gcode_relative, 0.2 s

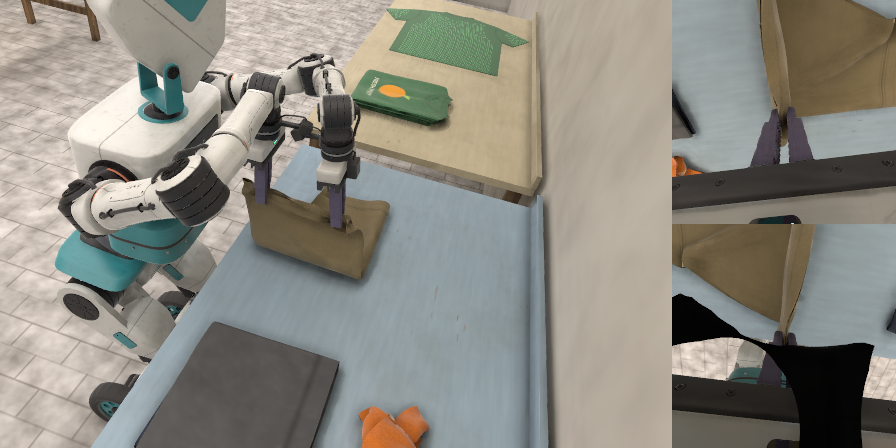R 300 -11 957, 0 0 -100, -3 -100 0, 6. L 477 -18 956, 14 0 -99, 3 100 0, 10. Base. Camera 592 -833 1668, -11 74 -66, 96 25 12

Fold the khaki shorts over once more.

T1 G91 G1 X-0.6 Y-3.7 Z-0.4 A0.1 B-0.1 C-0.8 S3.5
T2 G91 G1 X-0.7 Y-4.8 Z0.3 A0.0 B0.1 C-0.3 S7.0
M100 (base) 0.0 0.0 0.3
